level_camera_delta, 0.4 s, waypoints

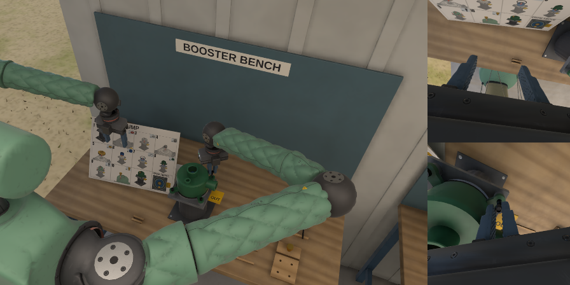R 34 1031 890, 0 100 0, 96 0 29, 12. L -353 935 946, 0 100 0, 94 0 -35, 68. Base. Camera 1997, 3 70 71, 100 -4 0

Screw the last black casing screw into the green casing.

R500520499500500500488 L500500500 B500500500
